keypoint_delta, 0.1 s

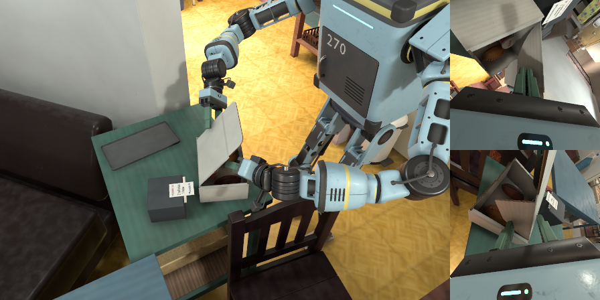R -42 723 799, -1 57 -82, -53 -70 -48, 47. L 15 705 610, -65 41 64, -65 -73 -20, 2. Base. Camera 856, 0 72 69, 100 0 0

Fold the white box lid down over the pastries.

R501503499498499501502507504 L504487471501495506521512509 B500500500
